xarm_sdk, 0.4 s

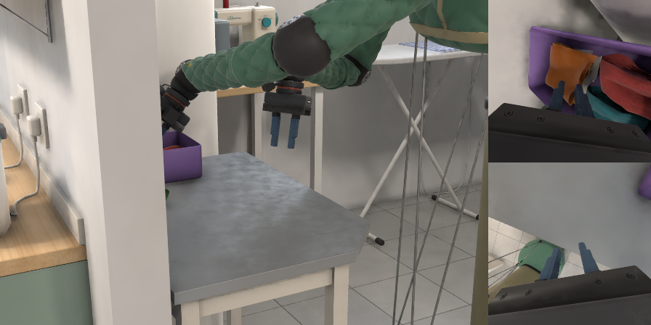R 480 -145 92, 19 20 -96, 71 -70 0, 35. L 807 -266 88, 65 11 -75, -74 -13 -66, 20. Base. Camera 1019 1442 560, -25 -92 -30, -96 27 -2
right.set_servo_cartesian([480.4, -145.2, 92.1, -179.9, -16.0, 45.3])
right.set_gripper_position(273)
left.set_servo_cartesian([806.8, -266.3, 87.8, -138.9, -0.1, -80.0])
left.set_gripper_position(156)
base.move(0.0, 0.0, 0.0)

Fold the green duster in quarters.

right.set_servo_cartesian([480.5, -145.1, 92.1, -179.9, -15.9, 45.3])
left.set_servo_cartesian([806.1, -265.0, 119.9, -142.0, -0.1, -80.0])
left.set_gripper_position(179)
